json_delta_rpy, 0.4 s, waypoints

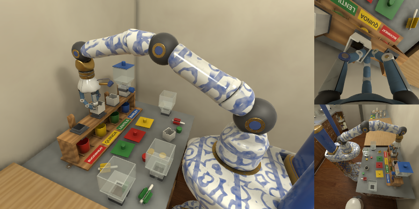R 684 -26 201, -1 -4 -100, 1 100 -4, 0, tips 0 -9 146, 6 4 145, -5 4 146. Base. Camera 211 476 609, 27 -82 -51, -93 -35 7

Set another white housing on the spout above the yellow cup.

{"arm": {"position": {"x": 1.2, "y": -1.1, "z": -8.0}, "rotation": {"roll": -1.8, "pitch": -0.4, "yaw": 1.0}, "grip": 0.03, "thumb": {"thumb_x": 0.0, "thumb_y": 15.0, "thumb_z": -8.7}, "index": {"index_x": -16.8, "index_y": -10.6, "index_z": -12.4}, "middle": {"middle_x": 16.5, "middle_y": -10.8, "middle_z": -12.5}}, "base": {"forward": 0.3, "left": -0.1, "turn_left": 0.0}}
